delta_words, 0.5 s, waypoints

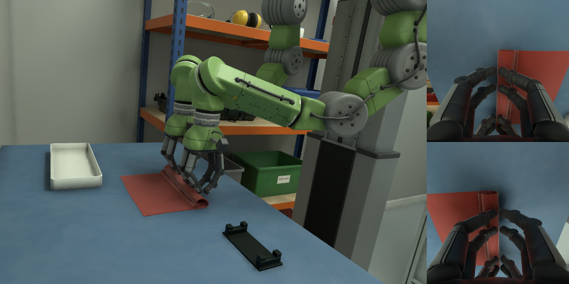R -61 274 788, 0 100 0, 88 0 47, 1, tips 18 -8 145, 18 10 146, -18 10 147, -18 -8 146. L -2 274 677, 0 100 0, -88 0 -47, 2, tips 18 8 145, 18 -10 147, -18 -11 147, -18 8 145. Base. Camera 308, 3 24 97, 99 -11 0

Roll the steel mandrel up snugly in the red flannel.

R left 47 down 2 near 24 tipaway 0 open 5t500496502i500501500m500500500r500495502 L left 47 down 2 near 25 tipaway 0 open 5t500505502i500500500m500500500r500504502 B500500500
